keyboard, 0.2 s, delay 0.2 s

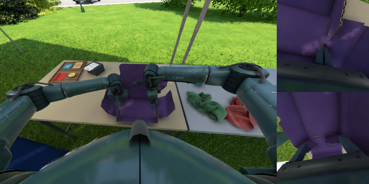R 83 453 332, 13 99 0, 0 0 100, 100. L -117 514 359, 1 100 9, -100 0 6, 2. Base. Head 1 49. Camera 551, 0 75 66, 100 0 0

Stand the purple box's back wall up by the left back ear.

R> d15 f2 s27 j3
